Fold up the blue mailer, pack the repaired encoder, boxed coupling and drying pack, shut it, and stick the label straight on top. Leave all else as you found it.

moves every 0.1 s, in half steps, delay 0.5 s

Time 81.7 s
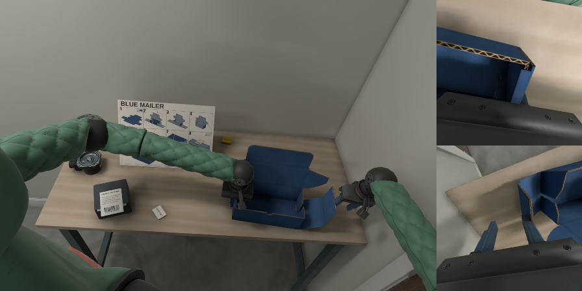C548 R625730386485598516402483511049e621646253 L531756398500600500401500513009e407671407

R439546504504498533500
R447536502 L497502500
R444514505500500500494
R447506505500500484500
R454512504497500474485
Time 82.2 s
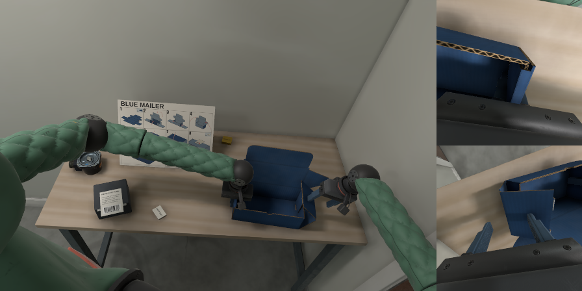C548 R602729389468593518406466509069e620649254 L531756398500600500401500513009e408671407

R476526502486500465500
R493538501478500458493
R500554500473500455500
R498566501476500458495
R501564502486500473500
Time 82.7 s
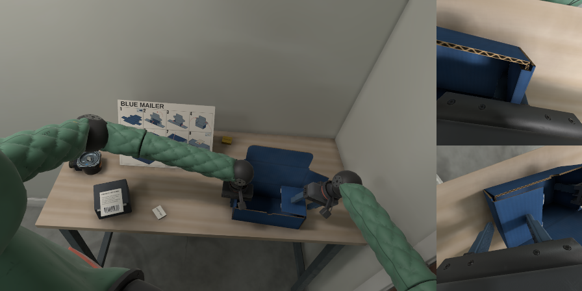C548 R589736390463591519408461508055e617655256 L531756398500600500401500513009e408671407

R502560499494500489486
R506538495497500500500
R505524493498500501484
R509512495e497504513
R503510497500500500490
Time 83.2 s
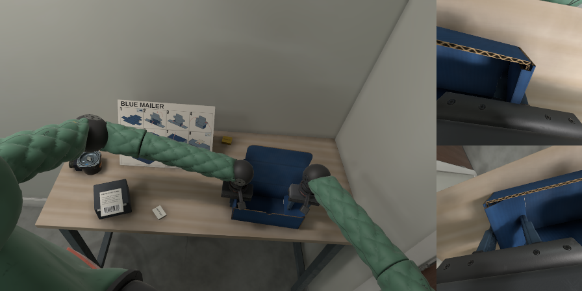C548 R588747390499600502401498513044e615658268 L531756398500600500401500512010e408671407

R505506496500500500491
R500504497498500501494
R500504497500500500494
R499504498500500500495
hold
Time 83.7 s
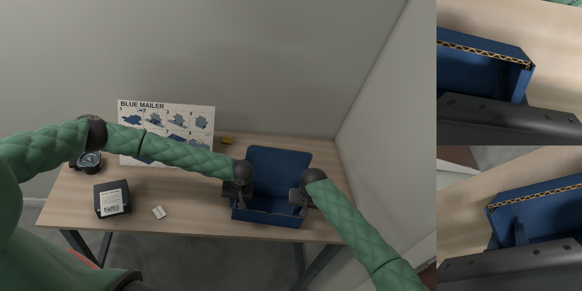C548 R592752390501600500401501513015e613661270 L531756398500600500401500512009e408671407

hold
R499506498500500500509
R497510497
R497518497
R497524497500500500509
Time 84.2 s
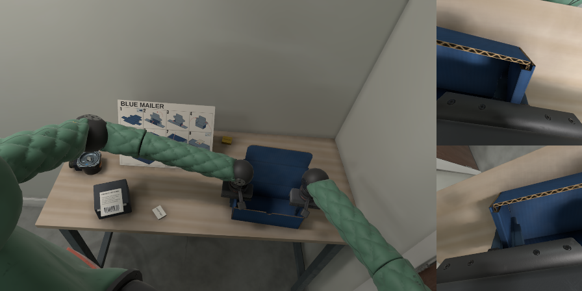C548 R593753390500600500401500513008e614660270 L531756398500600500401500512009e408671407

R497528497
R497522497
R497526497
R497530497
hold
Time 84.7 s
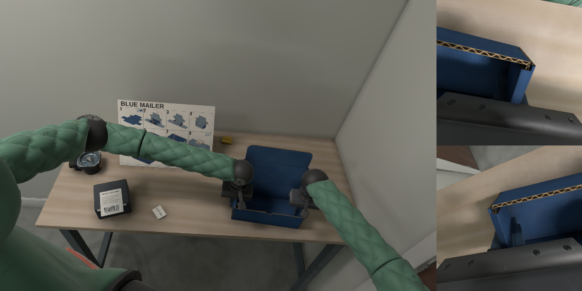C548 R593754390501600500401500513010e613661270 L531756398500600500401500512009e408671407

R497526497
hold
hold
hold
R497510497501500502514 L499500498500500500515
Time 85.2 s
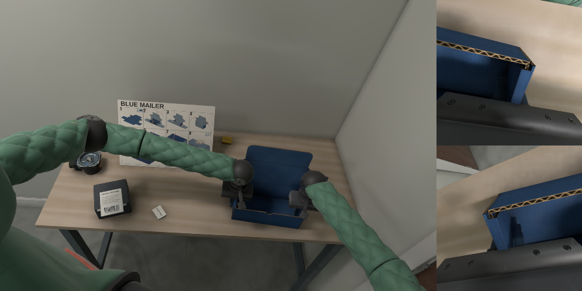C548 R593756390501600500401501513010e612662271 L531756398500600500401500512009e408671407

R497496497 L499494496e507494502
R497484497 L499470496e504484507
R496472498500498500500 L497444497e502476512
R496458495 L496410498e498466520
R496448495 L492398496e501460523
R496438495 L490400498
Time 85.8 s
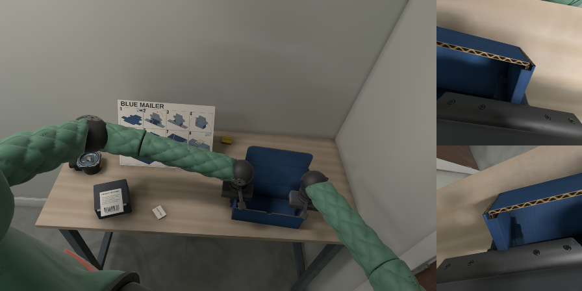C548 R593756390501600500401501513010e612662271 L531756398500600500401500512009e408671407

R497430500 L484416500500500500540
R498426501 L467444507500498500540
R500424500 L444468517500496500540
R499422498 L415486523503496500540e430490516
R496420498 L394494528503494500540e410488517
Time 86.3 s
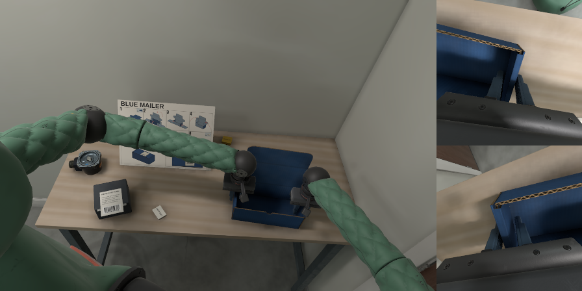C548 R593751390500600500401500512023e614659269 L531744398500600500401500512024e406664412

R494422499 L379496532503492500540e394490512
R497428497 L367496537503492500521e381490507
R499436498 L364496537503492500500e378486502
R504442499 L363496535501492502500e377482498
R511448501 L366496535501492502500e380480493
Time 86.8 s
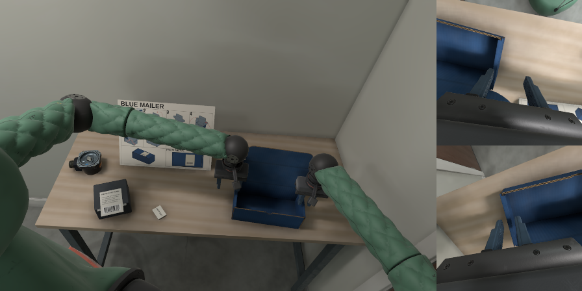C548 R593731390500600500401500512023e618652267 L520728401500600501401500510068e395658416

R521452503 L367496537503492500500e380478487
R531460506 L366498538503492500500e380476480
R539470507 L363496538503492500500e380472474
R544482506 L364496537503492500500e385468470
R548490507 L364496537503492500500e388466465
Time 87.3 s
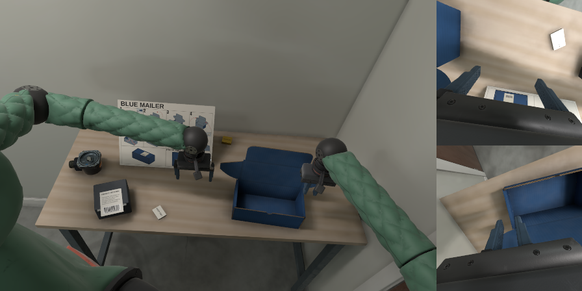C548 R593714390500600500401500512023e620646266 L488727410500600504400500503110e362654418

R557494510 L363496538501492502500e390468458
R564496512 L363494538501492502500e395464454
R566498511 L364496537503492500500e401462452
R564498512 L366496535503492500500e407460450
R563496510 L364496537503490500500e411460446
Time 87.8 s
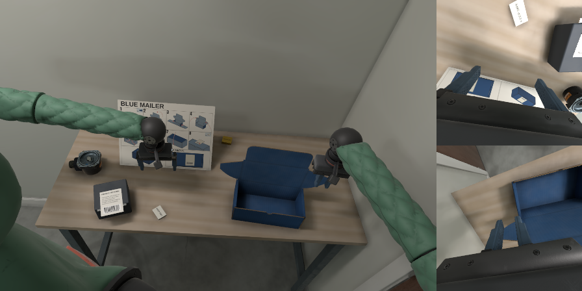C548 R601706391500600500401500512023e622642266 L454727419500600506400500497110e329647411

R559494511 L367496537503490500500e419460445
R550496508 L377496534503492500500e434464451
R545498507 L389498529503494500500
R538498505 L414502524503496500500
R534498506 L431508520501496502500
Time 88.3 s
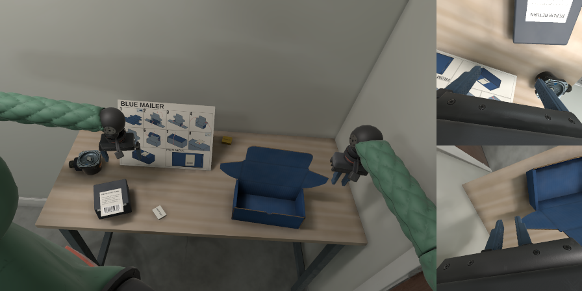C548 R616705394500600500401500512023e622641268 L423726427499600508400500490110e300636398

R529498504 L457522514
R521498503 L477532506500498500500
R511498501 L493524501
L497506500
hold
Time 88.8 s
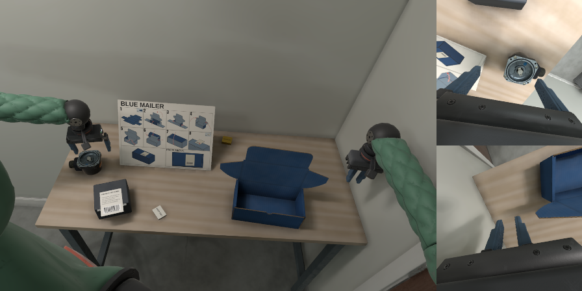C548 R630705397500600500401500512023e622640270 L390726436499599510401500483110e282626384

hold
hold
hold
R500498497
L500498497
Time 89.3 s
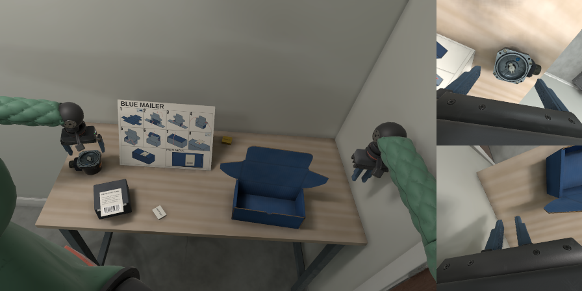C548 R635705399500600500401500512023e621640272 L384731439498599510402500482110e280627381

L500498497
hold
hold
L496516501500502500500
L494536502
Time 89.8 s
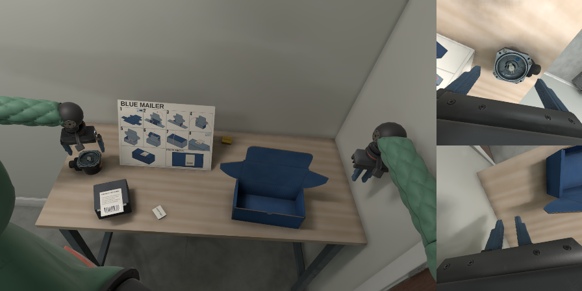C548 R635705398500600500401500512023e621640272 L384731439498599510402500482110e280627381

L493550504500502500500
L495550504500502500486e522522518
L495542504e521520516
L498532501e517514514
L497516500e513512510
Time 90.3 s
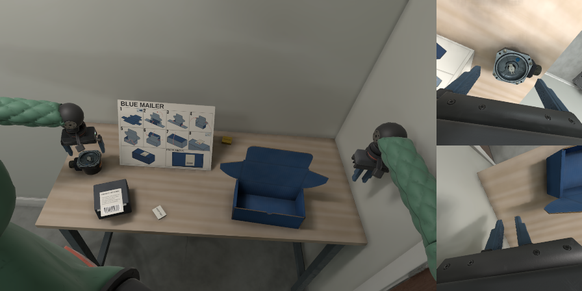C548 R635705398500600500401500512023e621640272 L384733439498599510402500482110e280627382

R499496496
hold
L500498497502502499460
L500498497502502499460
L500498497500500500490
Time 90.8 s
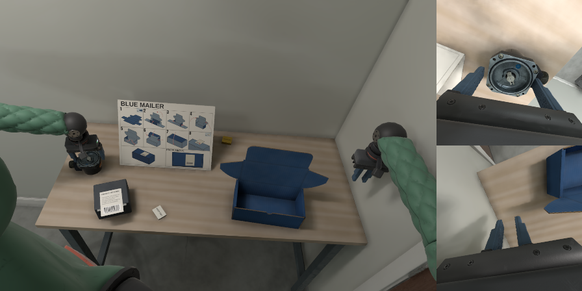C548 R635705398500600500401500512023e621640272 L383745440498599510401500483096e283631383

L500498497500498500490
L500498497502500499490
hold
L499498498
hold
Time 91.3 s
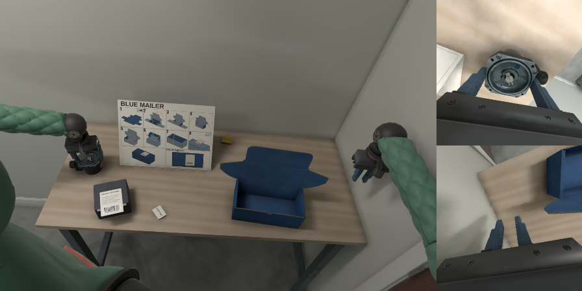C548 R635705398500600500401500512023e621640272 L383745440498599511401500484086e283631383

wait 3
L500474497
L501446494
L500412490
L501392486
L514390483
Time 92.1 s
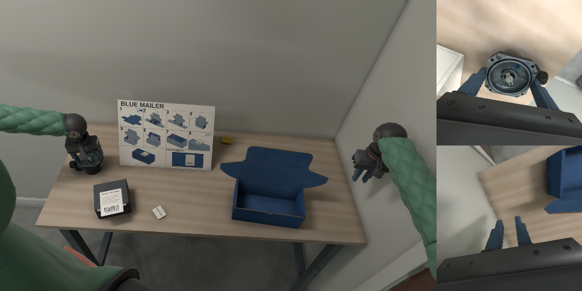C548 R636705398500600500401500512023e621640272 L383745440498599511401500484086e283631383

L528404480e506476513
L552430475498502501500
L574454473500504500500
L597476467500506500500
L606490465500506500500
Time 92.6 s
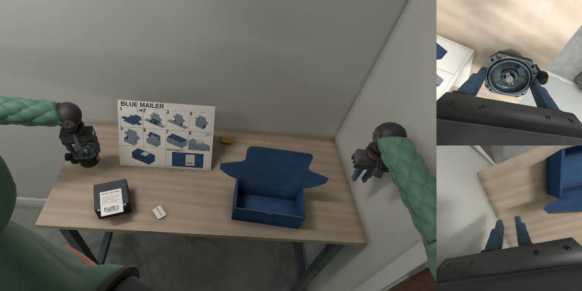C548 R635705398500600500401500512023e622640271 L383730438499599511401500484086e279626381

L615494460500506500500e587544568
L616494459500506500500e593540569
L618494457500506500500e600540568
L618496457500506500500e607544564
L616494459500506500500e608544559
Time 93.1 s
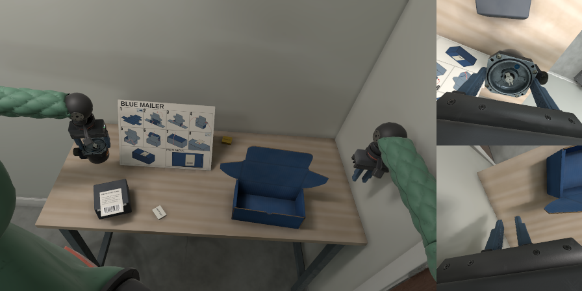C548 R635705398500600500401500512023e621640272 L398715432499599511401500486086e283625386

L613494461500506500500e611540553
L613494461500506497500e618538548
L616494459500506497500e622536544
L615494460500506500500e624534540
L615494460500506500500e627532535
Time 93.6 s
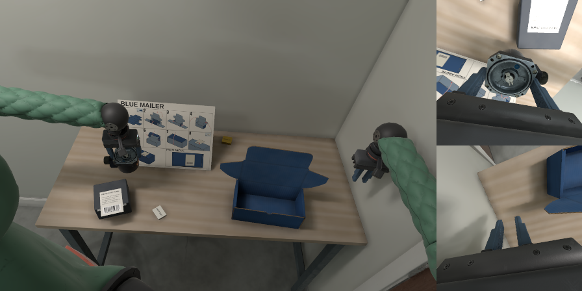C548 R636705398500600500401500512023e622640271 L428715423499599511400500491086e305635402

L615494460500506500500e628530529
L615494460502506499500e628526524
L613494461502506499500e629522518
L615494460500506500500e632522513
L612494462500506500500e629520505
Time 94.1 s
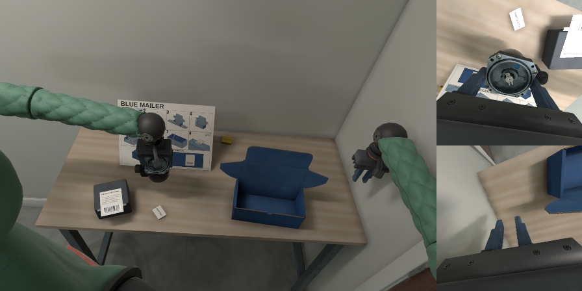C548 R636705398500600500401500512023e622640271 L461715413499599511400500497086e332644414

L614494466499506498500e628516501
Re497502521 L617494469500506497500e631512496
L618496473502506499500e632510490
L616496480500506500500e629506484
L618496486500506500500e628504480
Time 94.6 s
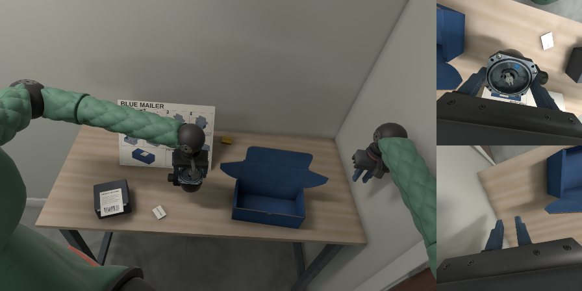C548 R636705398500600500401500512023e622640271 L488715404500599511400500501086e364651420

L620494492500506500500e627500475
L617494494502506499500e624498471
L604494497502504499500e612494470
L591496497500504497500e600494470
L570494500499504498500
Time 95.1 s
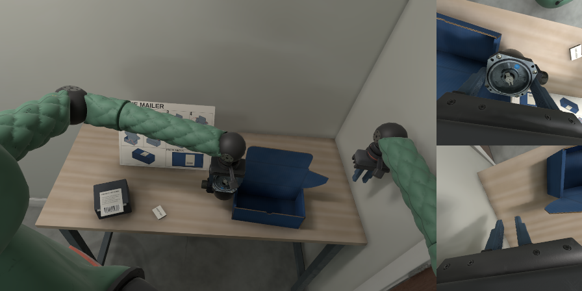C548 R636705398500600500401500512023e622639271 L522716397500599510400500507086e395653419

L552494501500504500500
L527494501
hold
hold
hold
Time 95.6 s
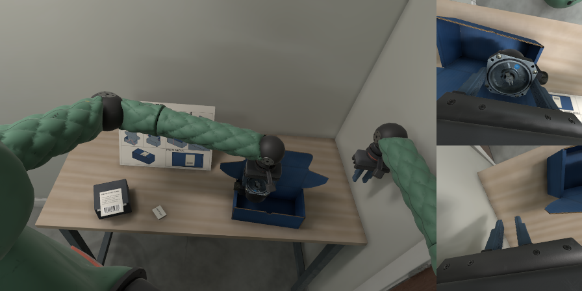C548 R636706398500600500401500512023e622639271 L550717396501599510401500511086e422652413

hold
hold
hold
hold
L496492498
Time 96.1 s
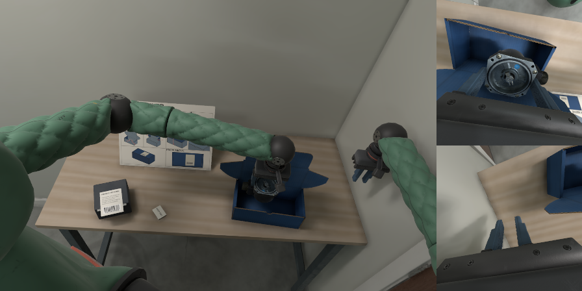C548 R636705398500600500401500512023e622639271 L555717397501599510401500513086e429652410

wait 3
L497520500
L497546500
L496572498e517534476
L497580500e517536473
L496582498e520538471
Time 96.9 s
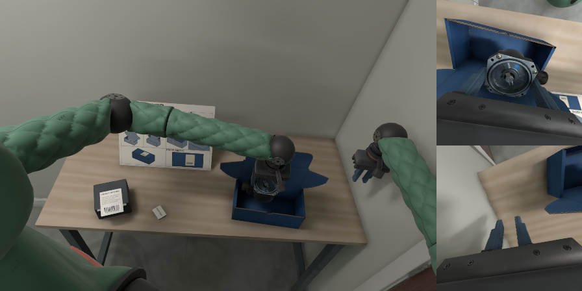C548 R636705398500600500401500512023e622639271 L555717397501599510401500513086e429652410

L497568500e518534472
L494550499e518526478
L496532498e516518482
L497512500e517508486
Le517504489
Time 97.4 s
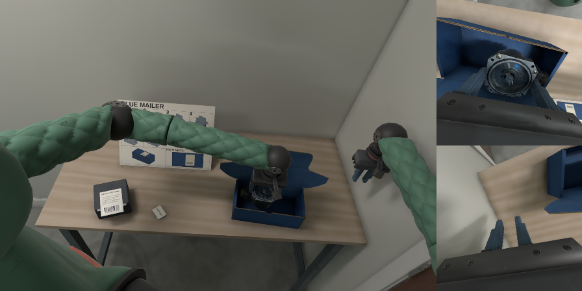C548 R636705398500600500401500512023e622639271 L555728397501599510401500513086e429658407

L496494498
hold
hold
hold
L499496498500500500512
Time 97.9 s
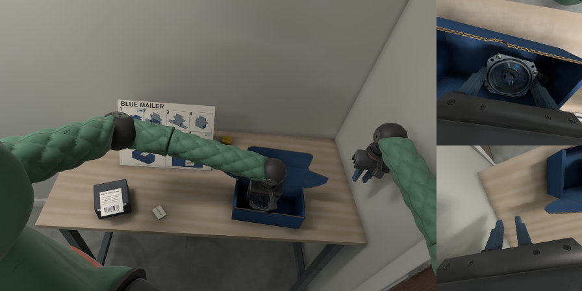C548 R636705398500600500401500512023e622639271 L555744397501599510401500513086e430664404

hold
hold
hold
L496486498
L496462498
L497436500e510474510
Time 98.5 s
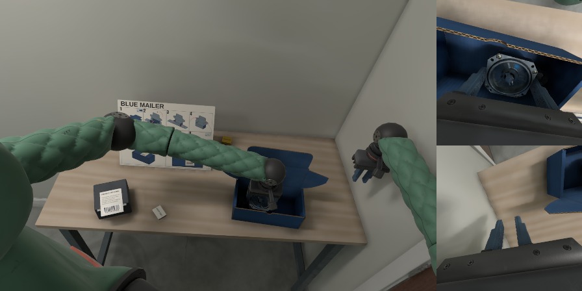C548 R636705398500600500401500512023e622639271 L555744397501599510401500513094e430664404

L494418499e510464515
L484418503502500499473e500464518
L468424505e482470522
L449436511504500499500
L426442517507500499500
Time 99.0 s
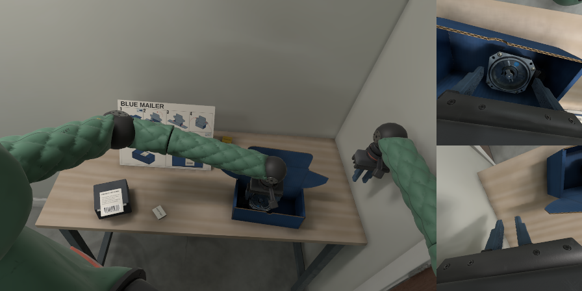C548 R636705398500600500401500512023e622639271 L555739397501599510401500513098e430663404

L408440521507502499500
L395436524507502499500e415468539
L392436529509502498500e411462537
L402440532507504499500e419462531
L420446548507506499500
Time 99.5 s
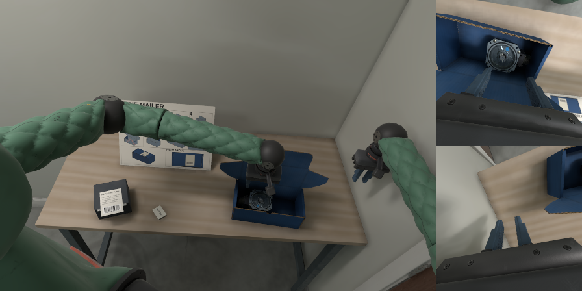C548 R636705398500600500401500512023e622639271 L550722398502599512401500513071e423654411

L447456567508508501500
L477468589507510502500
L508486597504510502500e506474508
L527502608504510502500e528482503
L536518613507506502500e543490498
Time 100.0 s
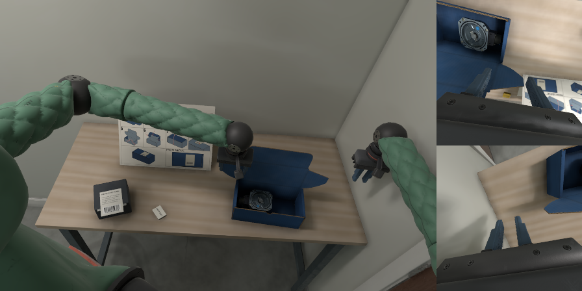C548 R635705398500600500401500512023e622639271 L523706406504598520401501516071e399646421

L530538612510500502500e550504492
L525554612511494501500e552516488
L514570605513488500500e553528482
L505582597513482500500e555538478
L501588590513478500500e559542474
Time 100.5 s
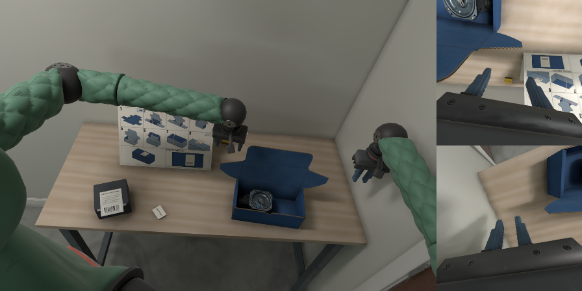C548 R636706398500600500401500512023e622639271 L522702430505597524403499524071e392638425

L500588585513478500500e564544471
L501580577513480500500e568540470
L499568565511484501500e564534468
L498554551510486500500e561530470
L498538538507490499500
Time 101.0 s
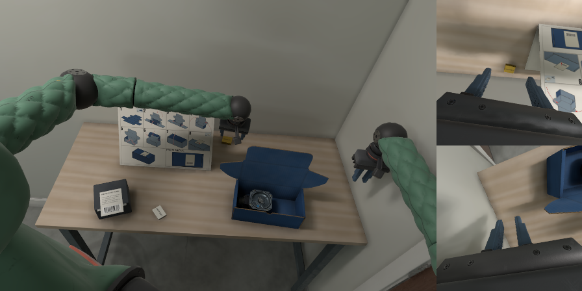C548 R636705398500600500401500512023e622639271 L527717455501595532401496516071e401641422

L496524524504494499500
L498510510
hold
hold
hold
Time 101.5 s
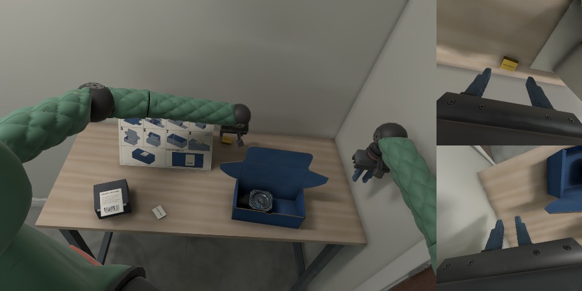C548 R636705398500600500401500512023e622639271 L527737476494591541400494499071e412648417

L498518507
L498540517
L496558524
L496560527500498500497
L495552522
L494536515
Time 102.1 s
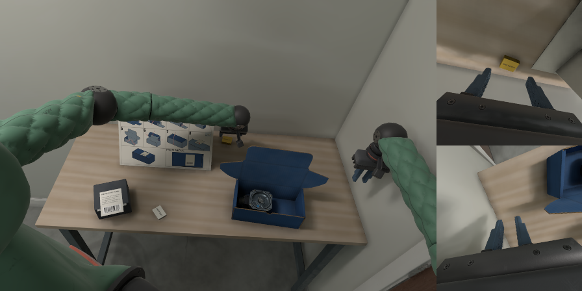C548 R636705398500600500401500512023e622639271 L527740478494591542400494497071e415650416

L495516507502502499497
hold
L497494500500500500497
hold
L497496497500500500497
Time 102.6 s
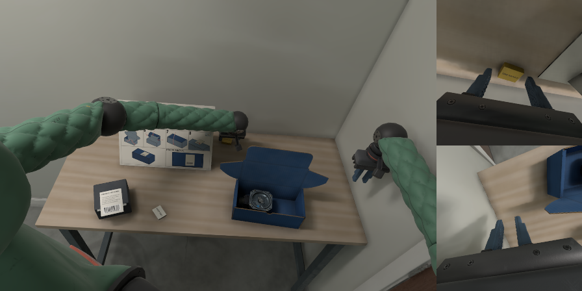C548 R636706398500600500401500512023e622639271 L527753484493591541400494496068e422657411

hold
L499496498500500500497
Le537498485
L497494497500500500497
L496494498
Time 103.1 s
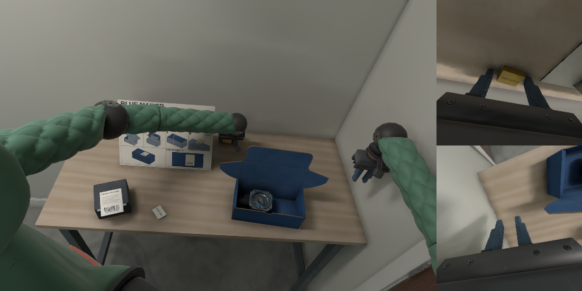C548 R636705398500600500401500512023e622639271 L527756485493591541400494496062e423658409

L496496498500500500497
hold
L497496497502500499497
hold
L496498498500500500497
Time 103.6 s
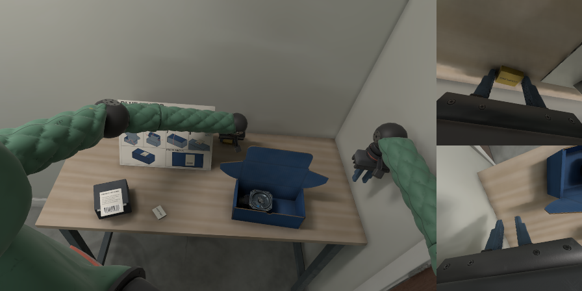C548 R636705398500600500401500512023e622639271 L527756485493591541400494497053e424657410

hold
L497496497500500500497
hold
hold
hold
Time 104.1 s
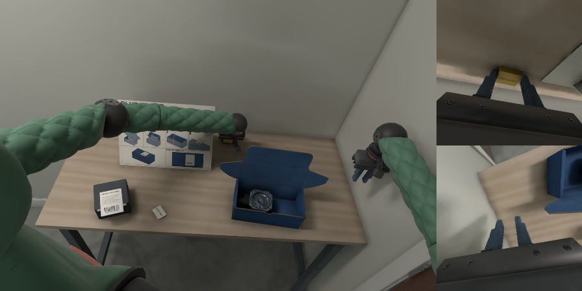C548 R636705398500600500401500512023e622639271 L527756485493591542400494497047e423657410

L496496498
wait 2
L500474487
L501446476
L509412467499502498500
L514392463497502500500e500458518
L522374464494504499500e508448519
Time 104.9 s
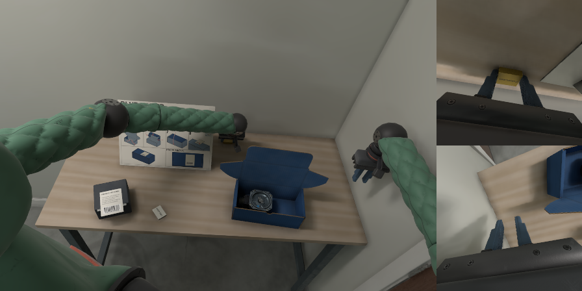C548 R636705398500600500401500512023e622639271 L527756485493591542400494497045e423657410

L526368466493504501500e514446514
L525370464492504499500e519450513
L524370457492506499500e516450513
L512382439492506499500e505460512
L501398416494504499500e496468511
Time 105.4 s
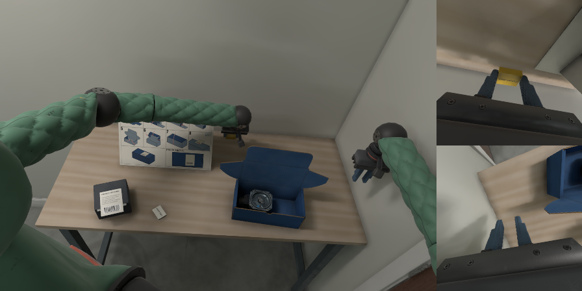C548 R636705398500600500401500512023e622639271 L529738478494591541400494498045e417651415

L482426396496504498500e482484510
L470452379e474500506
L460476373e471512503
L456490368499502498500e474520500
L453498370e477524498
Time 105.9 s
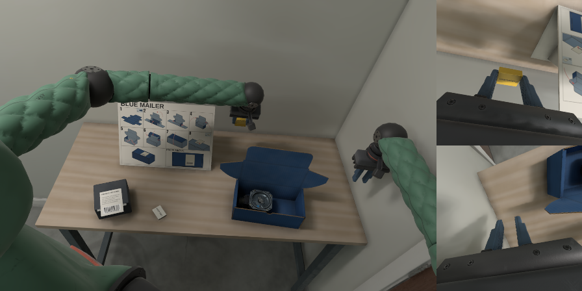C548 R636705398500600500401500512023e622639271 L535707466496594535400495503045e413637421

L453500368e481526495
L453500368497500500500e488524495
L457500369499502498500e494528492
L471506374e511532488
L489516380499502498500e530536483
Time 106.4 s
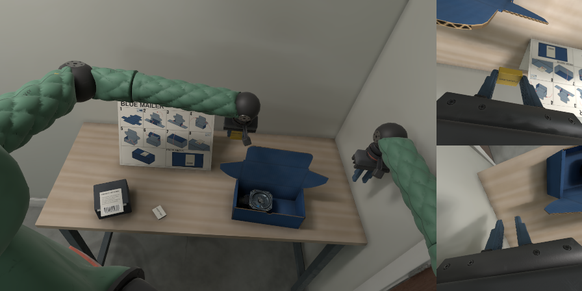C548 R636705398500600500401500512023e622639271 L527698436499594534400497505045e402635424

L529526406500502497500e559534477
L569538436502502496500e582536471
L596548472500502497500e597530467
L610548498500504497500e600524464
L615546514502504496500e599520460
